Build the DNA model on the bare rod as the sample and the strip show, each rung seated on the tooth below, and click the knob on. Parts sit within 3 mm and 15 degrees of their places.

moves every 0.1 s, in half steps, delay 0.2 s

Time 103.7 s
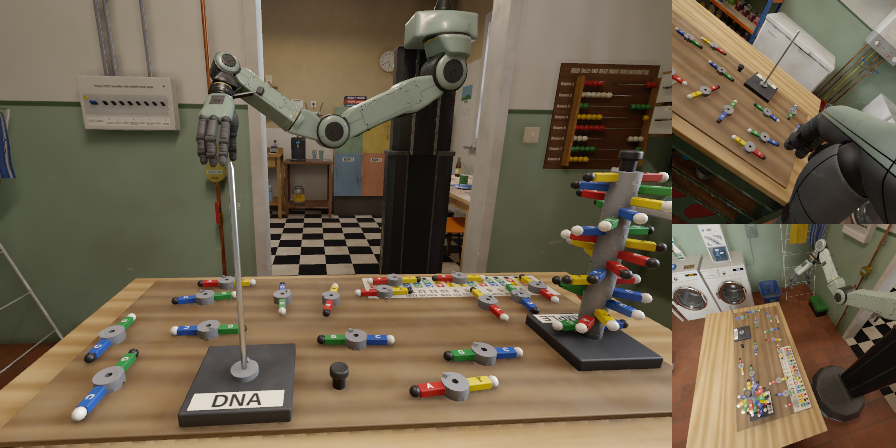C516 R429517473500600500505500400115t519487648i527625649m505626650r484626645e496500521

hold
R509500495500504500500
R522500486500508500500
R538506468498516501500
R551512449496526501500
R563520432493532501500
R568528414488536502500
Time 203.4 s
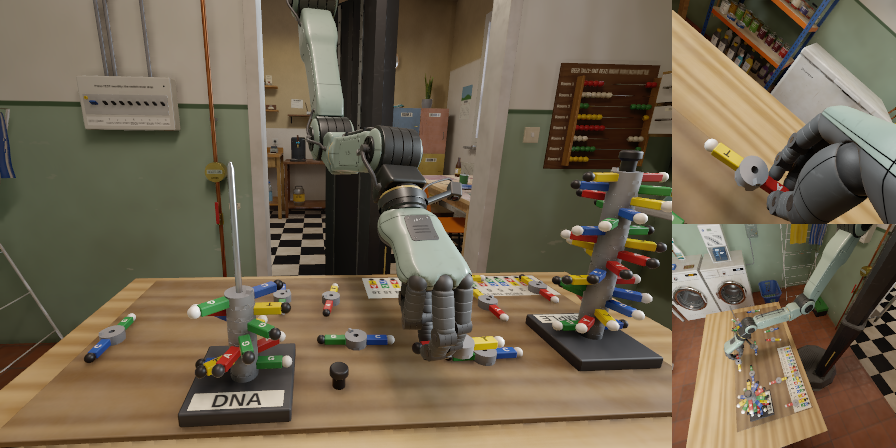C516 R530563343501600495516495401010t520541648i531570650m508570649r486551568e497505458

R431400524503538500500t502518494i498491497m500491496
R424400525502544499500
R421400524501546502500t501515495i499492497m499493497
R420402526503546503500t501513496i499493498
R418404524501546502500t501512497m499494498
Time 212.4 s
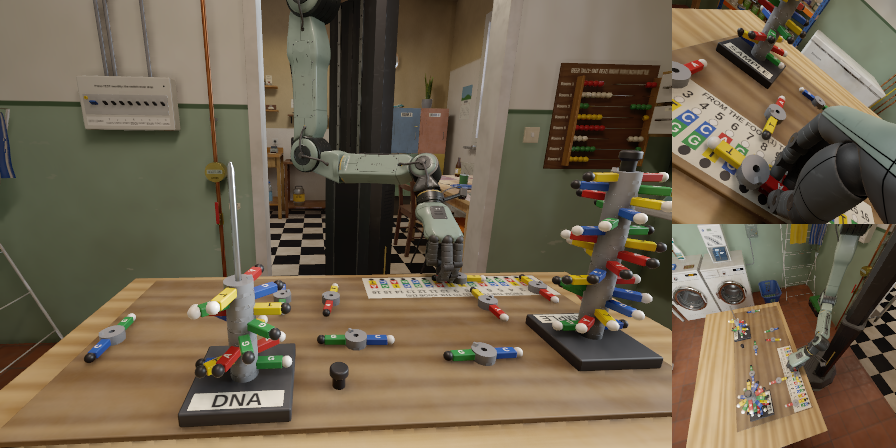C516 R563579431500600495503495400008t519542648i530570650m508569649r487548575e482517506

R477440482500510500500t501513496i499494498m500494498r500501497
R456430466500516500500t501511497i499495498m500495498r500501497
R436428452500522500500t501510497i500496498r500501497
R424430441501526502500t501508498m499496498
R420434436500526503500i500496499r500501498
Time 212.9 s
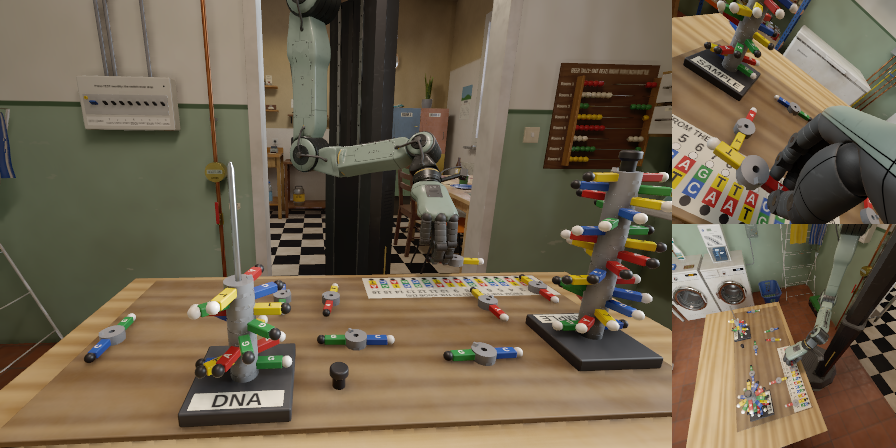C516 R558566427500600495496495400009t519542648i530570650m508570650r486550570e482517506

R419436435498526501500t500509497r500502499
R416438435498526501500t501512497i499495499m500495498
R415438433500526503500i499495498
R415440433500526503500i499494498m500494498
R416440432498526501500t500510497m500495498
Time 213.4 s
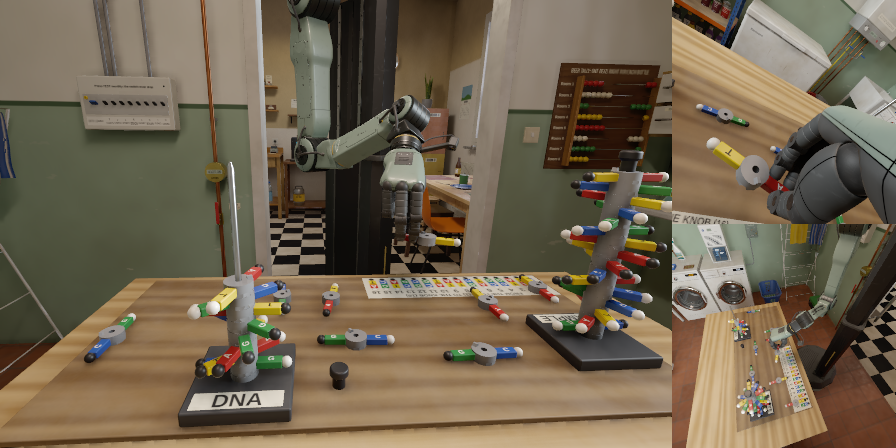C516 R533546408499600495470495405009t519542648i531570650m508570650r486552568e485517504

R416440432498528501500t500508497i499496499
R415438433500528503500t500506498i499497499m500496499
R416440435500526503500t500505498m500497499
R416440432500526503500t500507498r500499500
R416440432500526503500t500508498m499496498
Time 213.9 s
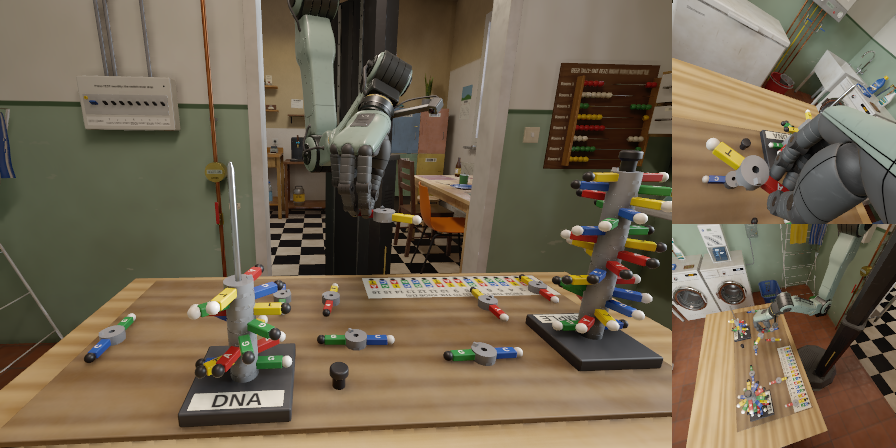C516 R510529390498600496447496415010t519541648i530570650m508570650r486552568e491516490

R414440432498526501500t501511497i500495499m499495498
R414440432498526501500t501512497
R415440433498528501500m500494498r500501500
R415440433500528503500t500510497i499495498m500495498
R422446438500524503500t500508498i499496498m500496498
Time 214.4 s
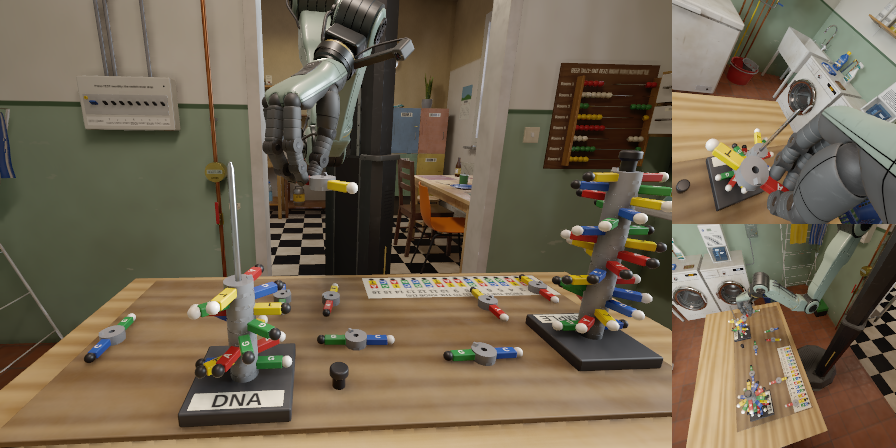C516 R488515373497600497429496429009t519541648i531570650m508570650r486551568e493509467

R430454444498522501500t500506499i499497499m500497499
R446468457498520501500t500504499i499498500r500499501
R463484471498514501500
R480494483498508501500t500504499i500498499m500498499r500499502
R493498495498504501500t500503499i500499499r500499503
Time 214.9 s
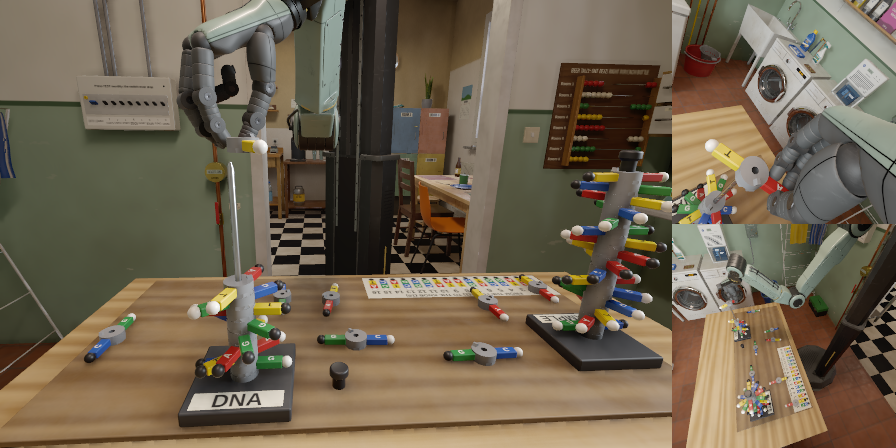C516 R467501356496600498414496448010t519541649i530570650m509570650r486552568e489498446

Rr500499504
Rt500502499m499499499r500499504
Rt500504499m499498499r500499503
R499504498t501508498i500497499m499496498r500499500
R497514497t501512497i499495499m500495498r500501497
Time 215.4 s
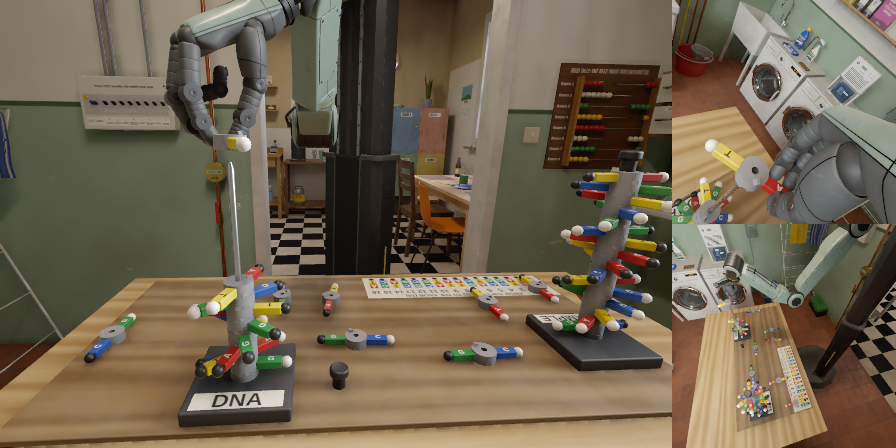C516 R465501355496600497413495451011t519540649i531570650m508570650r487550573e488497444

R497522497t501514496i499493498m500493497r500501497
R499524498r500501497
R498526501t501511497i499494498m500494498r500501497
R498530501t501509497i499495498m500495498
R501542502500502500500t501508498i499496499m500496499r500501498
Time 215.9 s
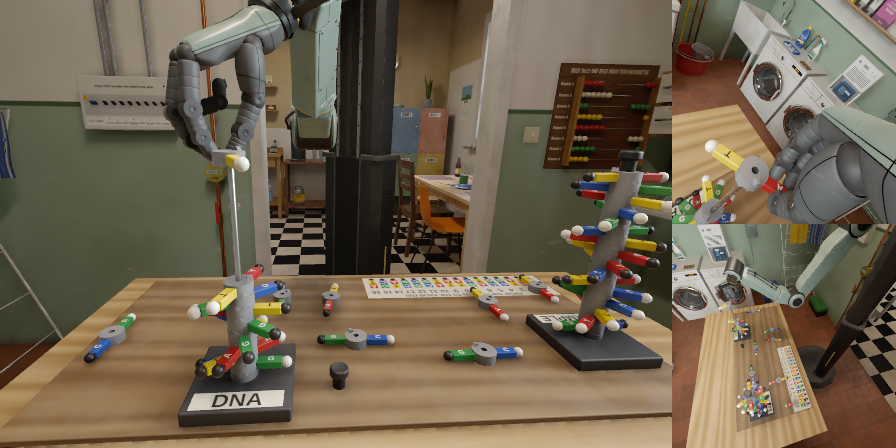C516 R465506354496600498413495451009t519541648i531570650m508570650r487551570e488498445

R501562502500506500500t501507498i500497499
R503580500500510500500t501506499m499497499
R504594502498512501500t500505499i500498499r500500501
R504594502498512501500t500504499r500499502
R504580502500510500500i499499500m500498499r500499503
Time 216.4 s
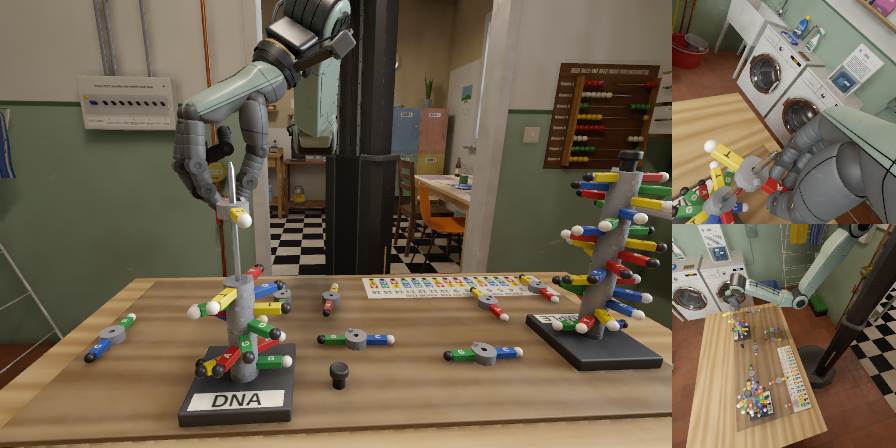C516 R465523354495600498410495456010t519540649i531570650m508570650r486552568e488501451

R503560503500506500500t500503499r500498503
R501540502499504498500i500499500r500499503
R500522500r500499503
hold
Rt501505499
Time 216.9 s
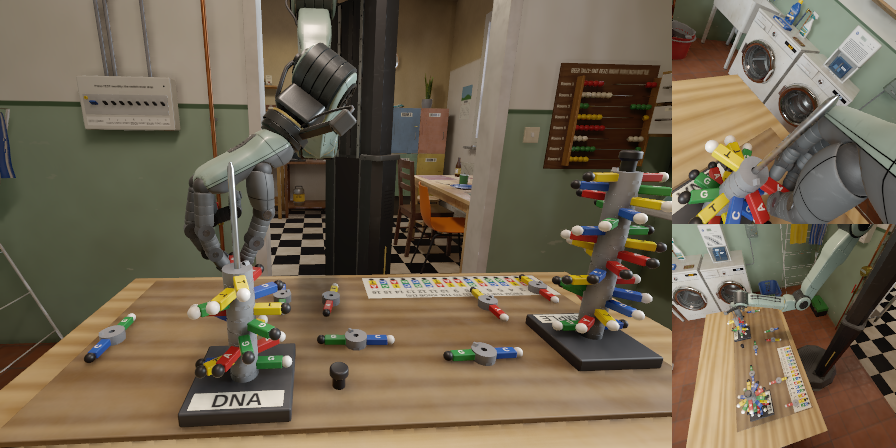C516 R466540355495600498408495462011t519540649i531570650m508570650r487550572e489504455

Ri499498499
Rt501506499r500500499
Rt500503500i500499500m500499500
R498498501t500499500i501500500m500499500r500500501
Ri500501500m500501500r500500501
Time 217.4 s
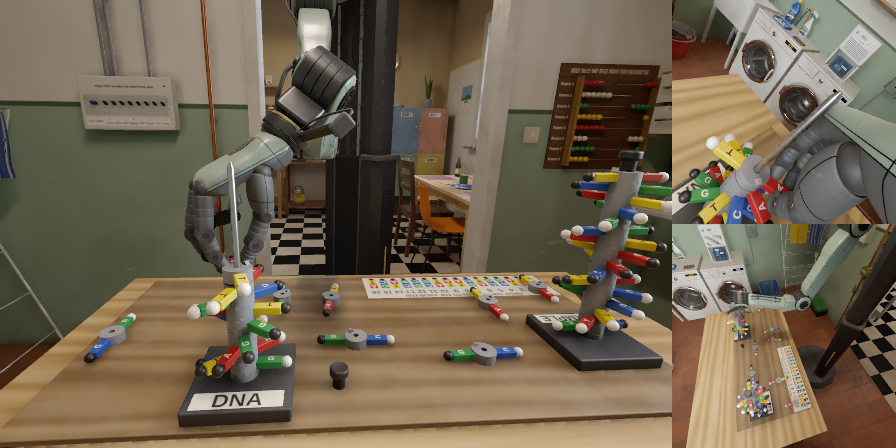C516 R466541355495600498408495462010t519540649i530570650m508570650r487549573e488504455

Rt500499500i500501500
Rt500499500i500502500m500501500
R500498500t500498500m500502500
R500490500t500495500i500505500m500505500
R500476500t500492500i500508500m500509500r500499503
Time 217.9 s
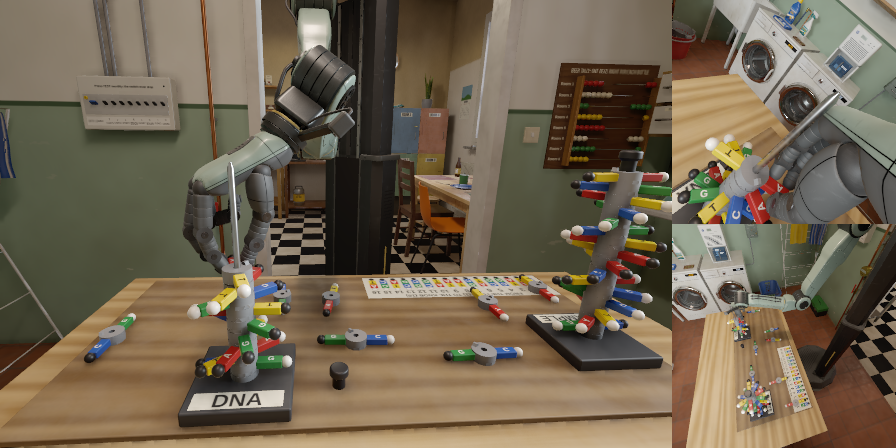C516 R466540355495600498408495462013t519539649i531572650m508571650r487549574e488504455

R512466514t501494500r500499504
R531464534500502500500r500499504
R555478556497504500500r500500503
R576502572497504500500
R591522577499504498500
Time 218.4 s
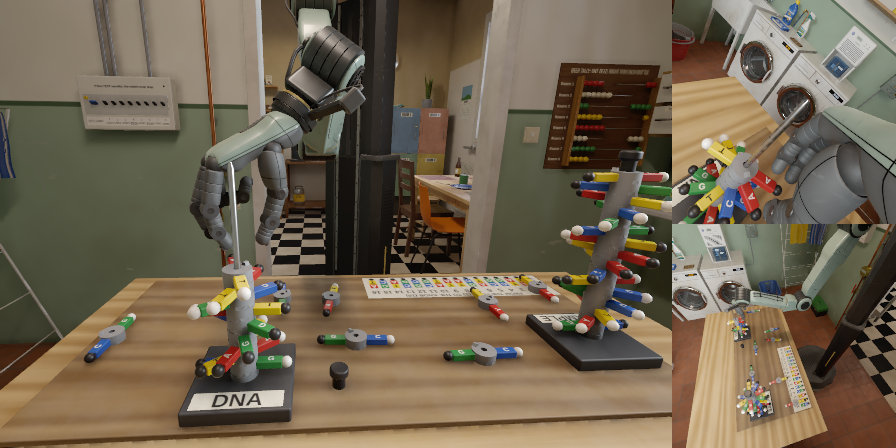C516 R469534358496600498407495463030t519531649i531580650m508580650r487548577e490505457

R598532569499504498500r500500501
R601540558
R603546552499502498500
R607548546
R607550543500502497500
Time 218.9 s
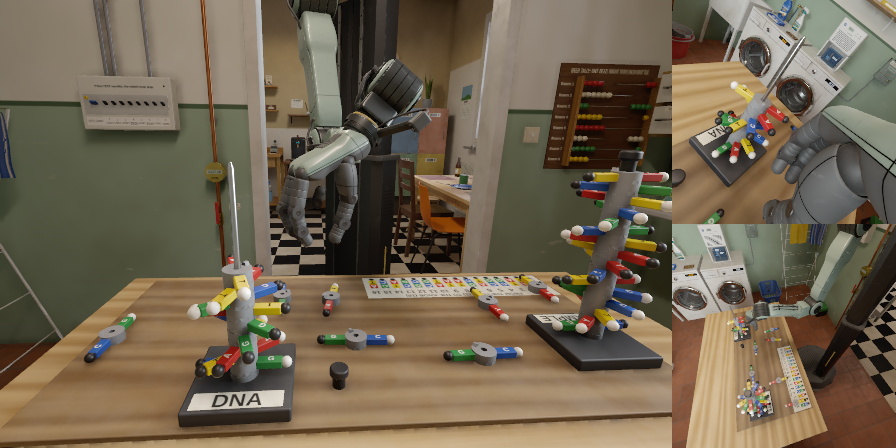C516 R494539377496600495406494466030t520531649i531580650m508581650r487548580e496511472

R609550539500502497500
R609552539499502498500
R609552539499504498500
R609550539499504496500
R609546539499506496500
